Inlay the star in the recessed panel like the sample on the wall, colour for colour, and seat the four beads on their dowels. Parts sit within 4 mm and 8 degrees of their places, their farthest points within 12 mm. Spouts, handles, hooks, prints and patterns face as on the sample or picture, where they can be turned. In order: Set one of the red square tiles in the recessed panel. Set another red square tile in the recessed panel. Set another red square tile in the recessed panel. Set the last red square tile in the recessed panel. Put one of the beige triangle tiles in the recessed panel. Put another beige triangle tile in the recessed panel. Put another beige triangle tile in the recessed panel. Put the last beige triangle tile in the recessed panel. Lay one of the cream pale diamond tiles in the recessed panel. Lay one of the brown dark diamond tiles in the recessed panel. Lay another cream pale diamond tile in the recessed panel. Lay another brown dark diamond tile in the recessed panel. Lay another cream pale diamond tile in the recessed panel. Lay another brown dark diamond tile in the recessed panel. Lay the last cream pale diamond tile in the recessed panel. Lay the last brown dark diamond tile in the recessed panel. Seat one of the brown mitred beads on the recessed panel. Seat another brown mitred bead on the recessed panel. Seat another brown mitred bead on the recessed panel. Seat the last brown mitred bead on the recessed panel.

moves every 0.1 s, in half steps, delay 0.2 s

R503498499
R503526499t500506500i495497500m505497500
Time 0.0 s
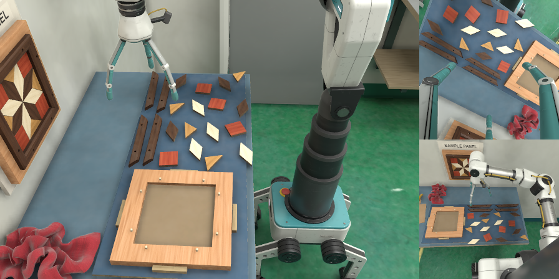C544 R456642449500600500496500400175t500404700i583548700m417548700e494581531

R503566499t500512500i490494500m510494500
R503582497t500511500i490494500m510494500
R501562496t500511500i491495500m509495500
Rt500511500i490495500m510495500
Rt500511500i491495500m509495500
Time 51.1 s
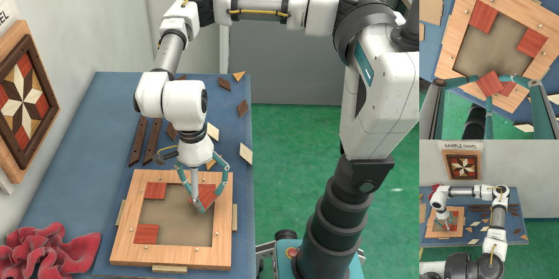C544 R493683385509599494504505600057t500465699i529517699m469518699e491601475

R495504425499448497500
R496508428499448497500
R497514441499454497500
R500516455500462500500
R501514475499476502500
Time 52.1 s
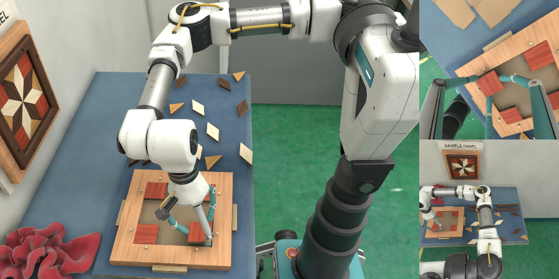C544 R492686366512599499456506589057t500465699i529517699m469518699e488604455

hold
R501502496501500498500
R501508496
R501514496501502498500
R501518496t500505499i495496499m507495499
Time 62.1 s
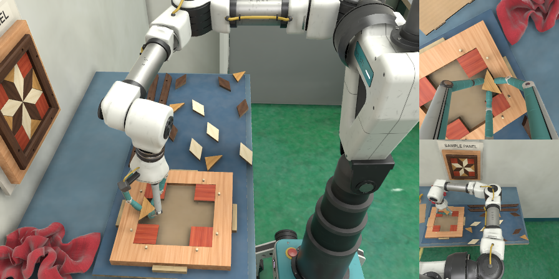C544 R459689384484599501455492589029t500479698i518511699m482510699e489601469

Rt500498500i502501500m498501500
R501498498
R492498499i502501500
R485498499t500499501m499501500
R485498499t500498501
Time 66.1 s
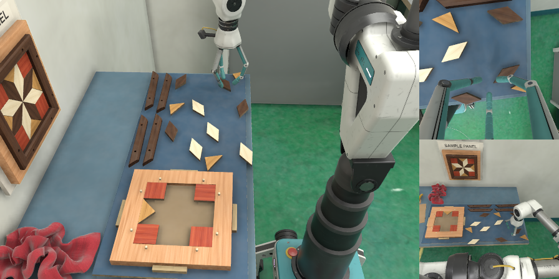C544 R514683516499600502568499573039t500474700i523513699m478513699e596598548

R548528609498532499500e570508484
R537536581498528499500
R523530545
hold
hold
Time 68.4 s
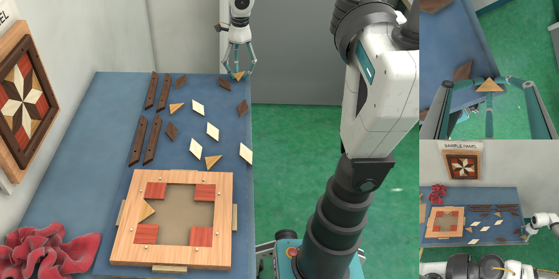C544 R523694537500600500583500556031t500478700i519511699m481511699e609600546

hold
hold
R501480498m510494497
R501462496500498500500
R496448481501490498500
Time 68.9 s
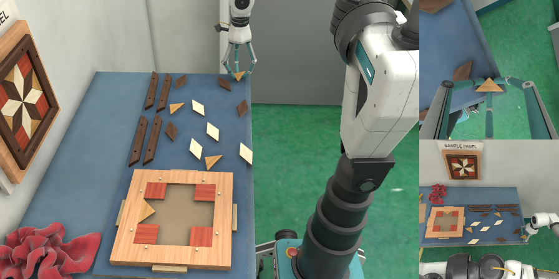C544 R523694537500600500583500556027t500481699i517510699m482511699e609600546

R490446464501480498500
R478452434499468497500e467502509
R469462407499460497500e448504512
R464474388500454496500
R461484378500452496500
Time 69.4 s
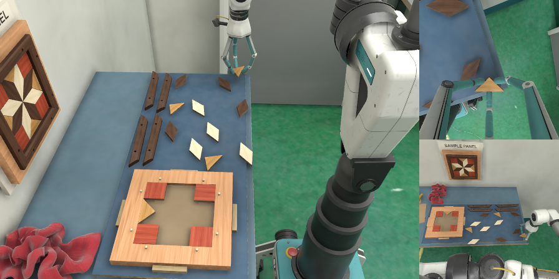C544 R521685531501600500576499565027t500481699i517510699m482511699e606600547

R460492375498450495500
R460494375498450495500
R460496375498450495500
R461496373500450496500
R461498373500450496500
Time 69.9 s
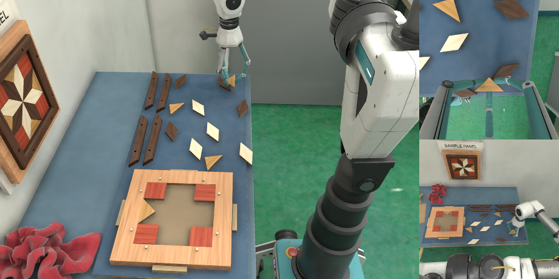C544 R513683507504600500550498587027t500481699i517510699m482511699e584598549

R462498372499452497500e366494481
R461498373499452497500
R461498373501452498500
R461498373501450496500
R461498373501450496500
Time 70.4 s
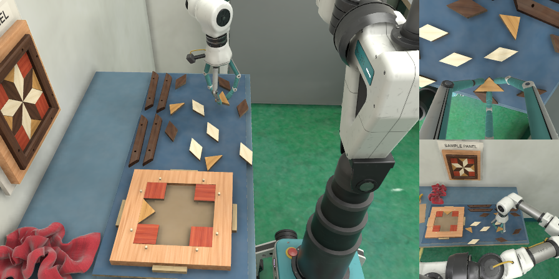C544 R504683482506600502518497598027t500481699i517510699m482511699e555597545

R461498373501450496500
R461498373501450498500e367496417
R461498373501452498500
R461496373503452499500
R463496374503452499500
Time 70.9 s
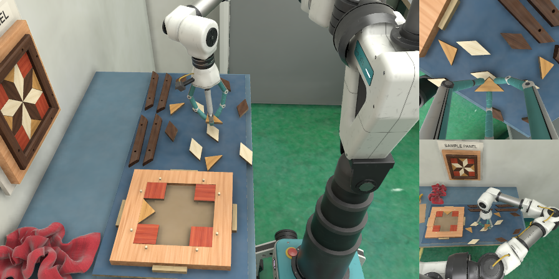C544 R497683460508600506486495599027t500481699i517510699m482511699e532597533

R463496374503450499500
R463498374503450499500
R463498374503450499500e415498382
R463500372503450499500
R463500372503450499500
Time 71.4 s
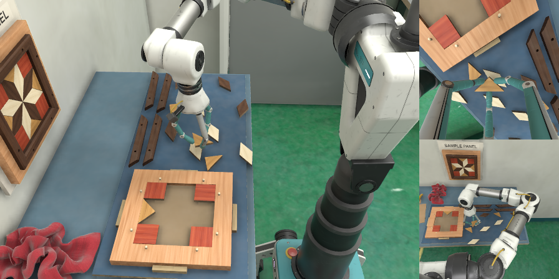C544 R488683433506599511451494587027t500481699i517510699m482511699e505597507

R463504374504450500500
R464508381504452500500
R472516401504458501500
R479520426502464501500
R489516457
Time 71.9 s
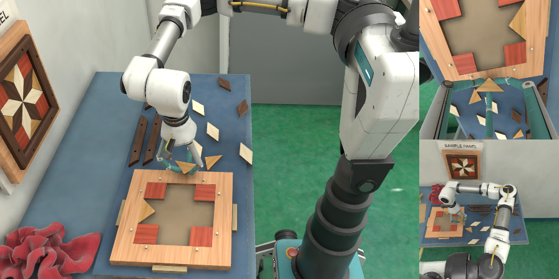C544 R480684408503599515424492565027t500481699i517510699m482511699e492597481

Ri491497498m511495497
R500500494499496502500
hold
hold
hold
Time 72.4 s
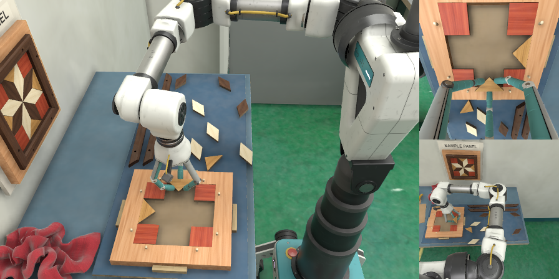C544 R478686401501599516417492555027t500481699i517510699m482511699e491598476

R501504496
R501508496500502500500
R502514494
R503516497503502499500t500504499i493497498m508495498
R503512497t500501499i497499499m503498499
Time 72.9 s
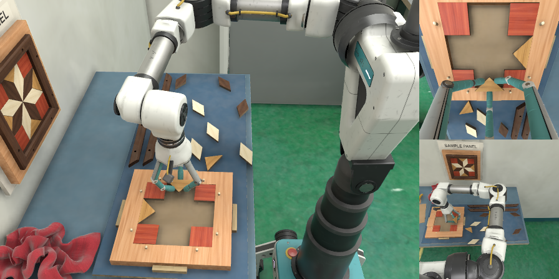C544 R478687401501599516417492555027t500481699i517511699m482511699e491599476

Rt500499500i501500500m499500500
R503502497500500500500t500499500i501501500m499501500
R503500499t500498500i502501500m499501500
Rt500498500i502501500m498501500
Rt500498500i502501500
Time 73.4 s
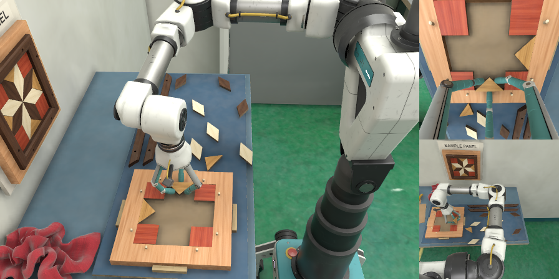C544 R478689401501599517417492555031t500479699i519511699m481512699e491600475

Rt500498501
Rt500498501
R502498507t500498500i501500500
R502498516t500499500
R502498516
hold
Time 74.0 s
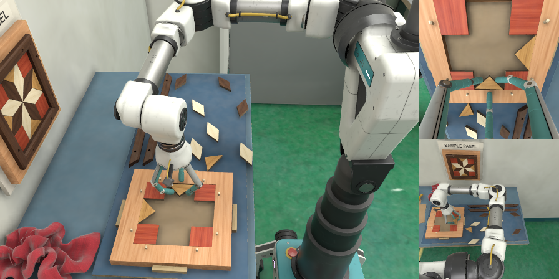C544 R478689402501599517417492555037t500475699i521512699m479513700e491600476

hold
hold
R501496496
R502490494
R502474494
R503460497t500499500i501501500m499500500
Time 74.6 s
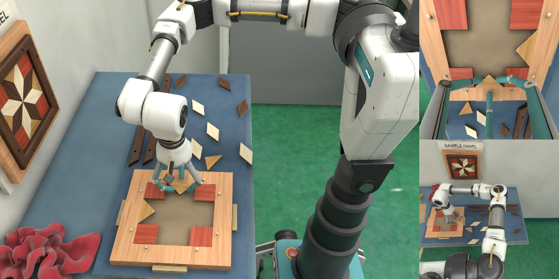C544 R478689403501599517417492555037t500475699i522512699m479513700e491600477

R513460511497502501500
R526470533493502502500m499500500
R548484565489502502500
R568492595485502501500
R583498613483504500500e574498657
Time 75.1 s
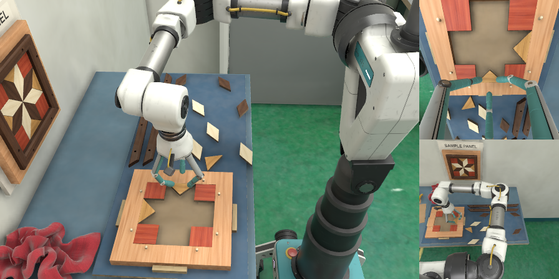C544 R480683406501599515417492556039t500474700i523513700m478513700e493597484

R586504617483504500500e589504659
R574510597485504501500
R558516572487504499500
R536512540
hold
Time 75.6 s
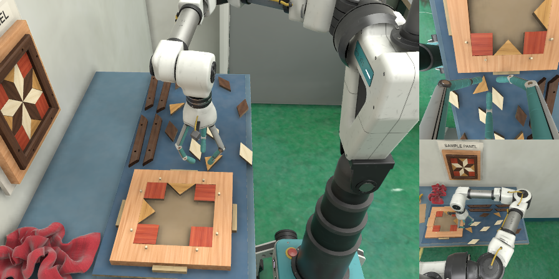C544 R495684426500600503419498558039t500474700i523513700m478513700e509598512

R506500502500500500500
hold
hold
hold
R501528498
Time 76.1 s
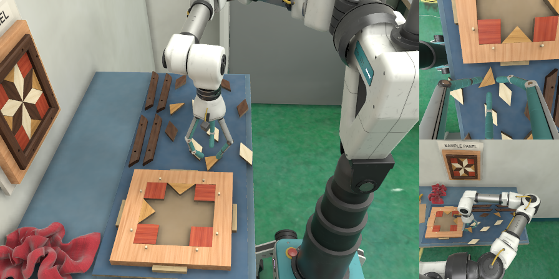C544 R498686430500600500419500559039t500474700i523513700m478513700e511599515

R501552498
R503556499
R501538498
hold
hold
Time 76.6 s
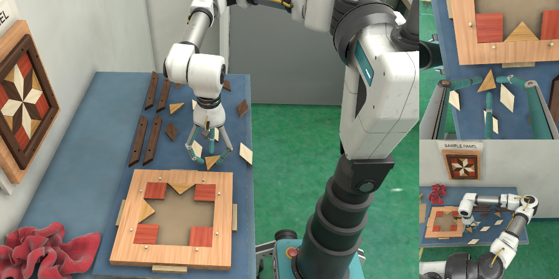C544 R498693430500600501419500559039t500474700i523513700m478513700e511603515

hold
Rt500503500i498498500m502498500
Rt500508500i493496500m507495500
R503498499t500501500i498499500m502499500
Rt500505499i493496498m507496498
Rt500508497i490494496m510494496
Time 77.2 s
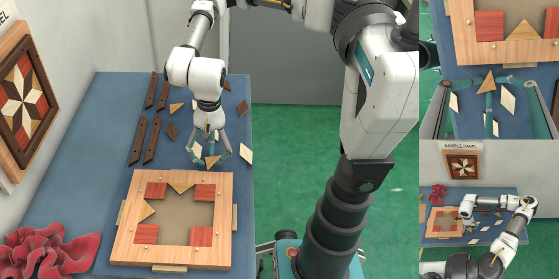C544 R498694430500600501419500559030t500479700i519511700m481510700e511603515

Ri491495497
hold
hold
R501470498i492494498
R501446496498498499500
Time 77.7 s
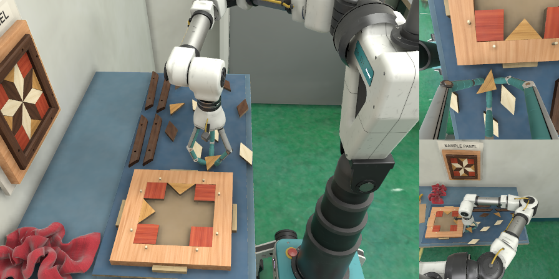C544 R498694430500600500419500559027t500480699i517510699m483510699e511603515

R500436483498492499500
R498446465497484497500
R496462432496476494500e463484456
R494474405497468490500
R493484386495464490500
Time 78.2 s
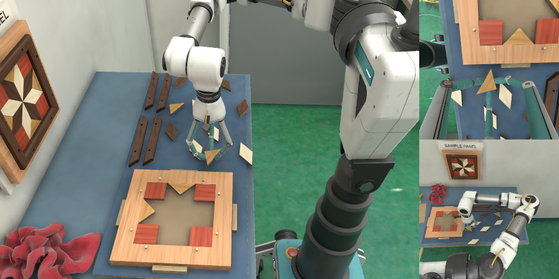C544 R497685427501600499416501555027t500480699i518510699m483510699e509599513

R492490375495462490500
R491496372495460490500
R493500373495460490500
R493504373495460490500
R494508378495462490500
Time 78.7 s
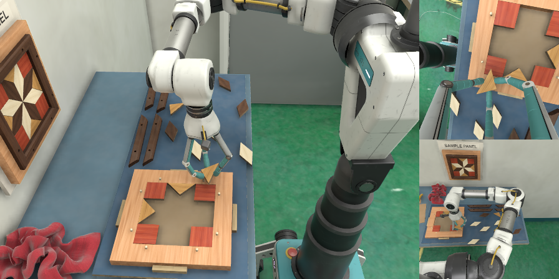C544 R496683407508600498407508535027t500480699i518510699m483510699e498600496

R495516397497466490500
R495520423498472493500t500507499i491495497
R498516456500482496500
hold
hold
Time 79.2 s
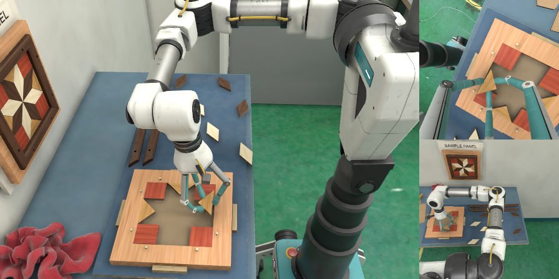C544 R495685383516599499402516508027t500480699i517510699m483510699e490605471

hold
hold
R501504498499500502500
R503508497
R503514499
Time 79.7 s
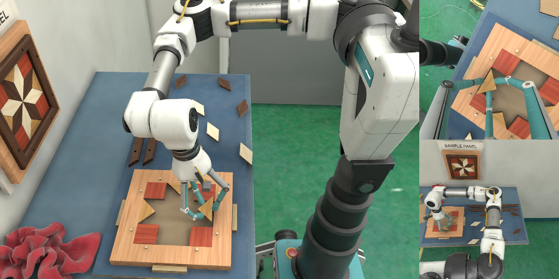C544 R495686382517599499402517506027t500480699i517510699m483510699e490606471

R503516499t500505499i493496498m506496499
R501512498t500502499i498499499m502499499
Rt500499500i501500500m499500500
R501502496t500499500i501500500m499501500
Rt500498500i502501500m499501500
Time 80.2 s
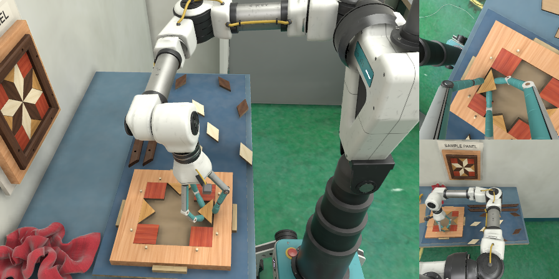C544 R495689382516599499402516506029t500479699i518511699m482511699e490607471

Rt500498500i502501500m498501500
Rt500498500i502501500
R503498499t500498500
Rm499501500
R511498498i501500500e500494504
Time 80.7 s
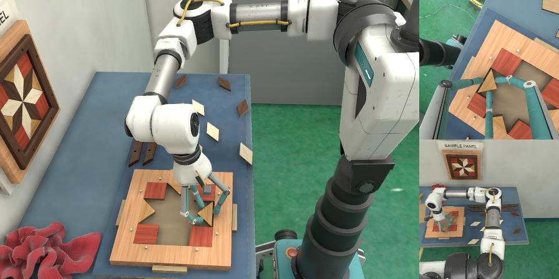C544 R495689382516599499402516506035t500476699i521512699m480512699e490607470

R516498498
R516498498m499500500
R511498498
hold
hold
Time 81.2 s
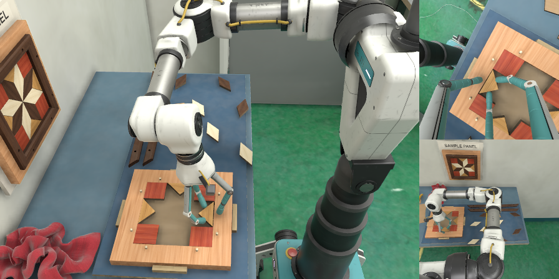C544 R497689382516599499401516506037t500475699i522512699m478513699e490606470

hold
R501496498
R498492499
R496476499
R497460501t500499500i501501500m499500500
R497460514499504502500
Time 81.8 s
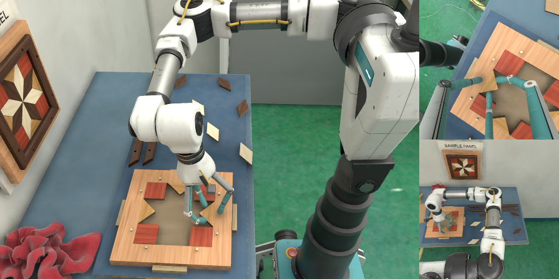C544 R497688382516599499402516506037t500475699i522512699m478513699e490606471

R493470536499508502500
R483484571500512504500
R476490602500516504500
R469494625502518505500
R467496635502520505500
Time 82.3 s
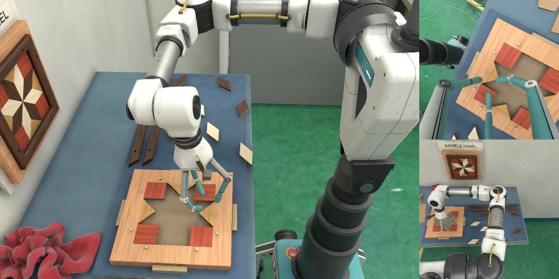C544 R494683391514599498402514511039t500474699i523513699m478513699e492602481

R467498637502520505500
R468498638502520505500e565488619
R467498637502520505500e571488615
R466496639502520505500e576486609
R466498639502520505500e579490601
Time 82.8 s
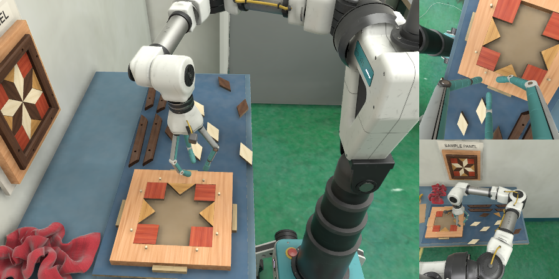C544 R486683419510599497404511525039t500474699i523513699m477513699e504600506

R466498639504520506500
R467498637504520506500
R467498637504520506500
R467496637504520506500
R466498639504520506500
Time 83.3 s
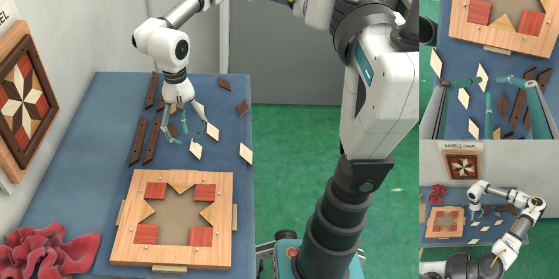C544 R479683447506600497408507538039t500474699i523513699m477513699e520599524

R466498639504520506500
R467500637504520506500e570494546
R467506635504520506500
R468514629504518506500
R474528608503516503500
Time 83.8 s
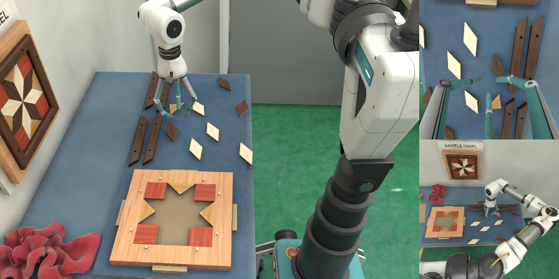C544 R472683473503600498413503550039t500474699i523513699m477513699e532599534

R480536580503514503500
R488530547
hold
hold
R503498499
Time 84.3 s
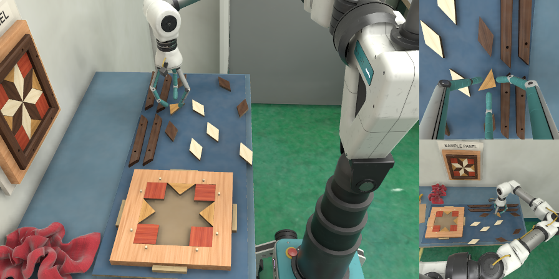C544 R467689491500600500419500558039t500474699i523513699m477513699e541600539

hold
hold
R501512496
R501524496
R501528496502502501500
R501522498
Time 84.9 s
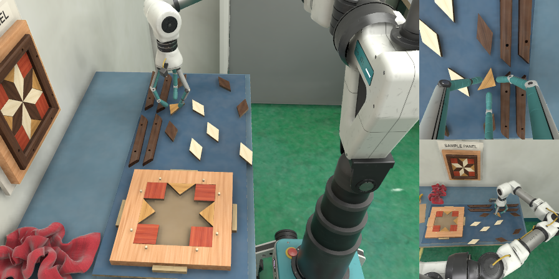C544 R467691491500600500419500558039t500474699i523513699m477513699e540601538

hold
R503504499500500500500
hold
Rt500503500i498499500m502499500
Rt500508500i493496500m507496500
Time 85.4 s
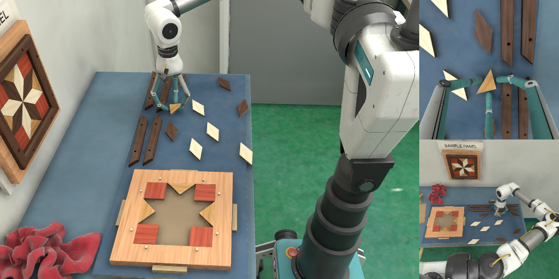C544 R467694492500600500419500559039t500474699i523513699m477513699e540602538

Rt500501500i499499500m501500500
Rt500505498i493496498m507496498
Rt500507498i490494497m510495497
Rt500508498
hold
hold
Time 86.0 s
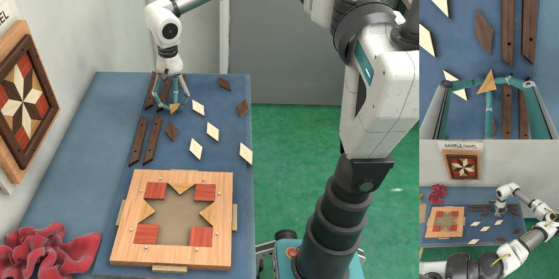C544 R467694492500600500419500559028t500480699i517510699m483510699e540602538

R501478496m508494497
R502462494
R502446479500506500500
R505444459498512499500
R506452423499520497500e470486484
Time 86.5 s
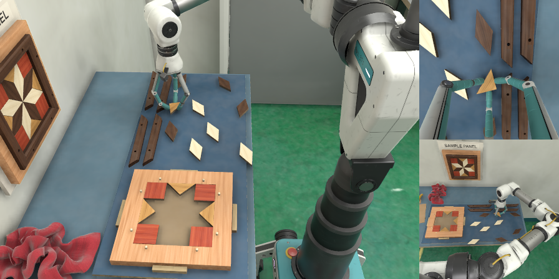C544 R467691491500600500419500559027t500480699i517510699m483510699e540600538

R507462391497526497500e451488472
R509474366498530495500e432494459
R510486356498532495500e426498452
R512492352495532496500e428504449
R513496351495532496500e427504444
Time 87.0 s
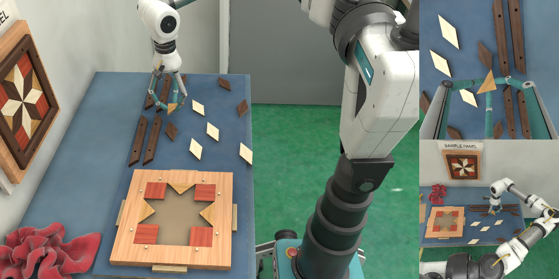C544 R468683474502600499429502570027t500480699i517510699m483510699e530598532

R514496353494532498500e428506438
R514498353494532498500e426506431
R514498353494532498500
R512498352494532498500
R512498352494532498500
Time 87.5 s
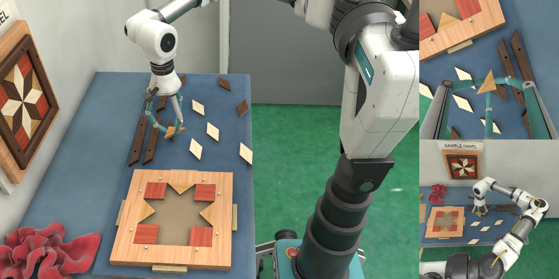C544 R470683447503600496445505583027t500480699i517510699m483510699e518599522

R512498352494532498500
R512498352494532498500
R512498352494532500500
R514498353494532500500e446506400
R514498353494532500500
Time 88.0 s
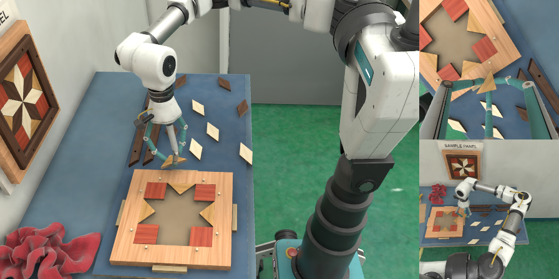C544 R472683415504600491467510594027t500480699i517510699m483510699e501601501

R514498353494532500500
R514500353494532500500
R513504355494532500500
R513508361494532500500
R510514384494528500500
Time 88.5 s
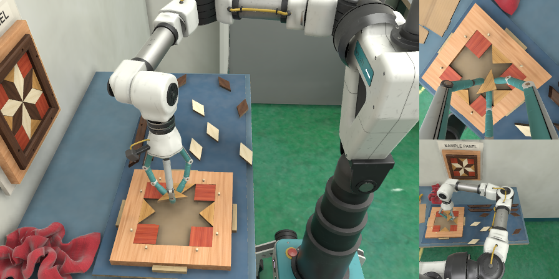C544 R474683385502599487488513598027t500480699i517510699m483510699e492602478

R510518414495524502500
R507516449i492494497m508495498
R505510476497508501500
R504502491
hold
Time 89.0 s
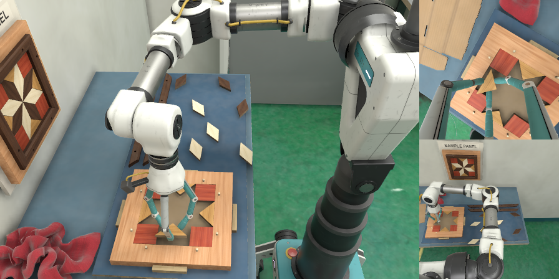C544 R476686365499599484505516599027t500480699i517510699m483510699e489605465

hold
R501502498
R503508499
R502514501502502501500
R503516499t500505499i494495498m506496498
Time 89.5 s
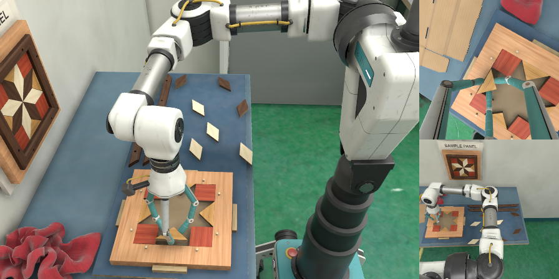C544 R476687365500599483506517598027t500480699i517510699m483510699e489606465

R501512498t500502500i498498500m502499500
Rt500499500i501500500m499500500
Rt500499500i501501500m499501500
Rt500498500i501501500m498501500
Ri501501500
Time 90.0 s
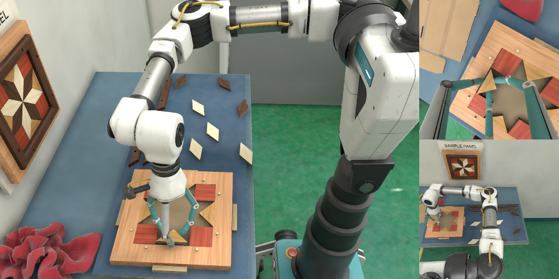C544 R475689365499599484507516598031t500478699i519511699m481511699e489607464

Ri501501500m498501500
Rt500499500i502501500
Rt500499500
R502498490t500499500
R502498484t500499500
R501498481m499500500
